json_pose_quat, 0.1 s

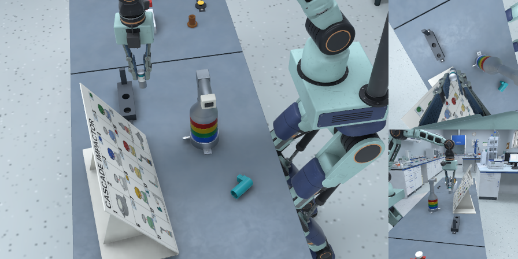R 562 14 1041, 0 -2 -100, -99 14 0, 20. Base. Camera 552 1170 2068, -7 -66 -74, -99 15 -3
{"arm": {"position": [0.562, 0.014, 1.041], "rotation": [0.009, 0.656, -0.754, 0.007], "gripper": 0.020}, "base": [0.000, 0.000, 0.000]}

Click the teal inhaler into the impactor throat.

{"arm": {"position": [0.590, -0.020, 1.013], "rotation": [0.003, 0.663, -0.749, 0.005], "gripper": 0.000}}
